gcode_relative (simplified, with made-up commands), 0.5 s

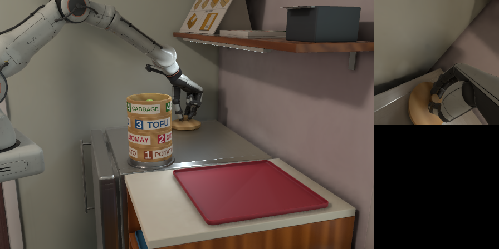R 843 96 55, 0 0 -100, 99 12 0, 19, tips 22 47 176, 34 87 178, 9 86 178, -14 57 87, -30 57 79. Base. Camera -117 -1175 440, 59 77 -26, 79 -61 0

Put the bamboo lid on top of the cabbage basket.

G91 G1 X-12.3 Y-8.3 Z31.3 A0.0 B0.0 C0.0 S3.1
M100 (thumb) 0.2 4.5 -2.1
M100 (index) -0.4 -2.5 -2.1
M100 (middle) 0.3 -1.5 -1.2
M100 (ring) -0.5 1.6 -5.9
M100 (little) -1.2 1.9 -5.0
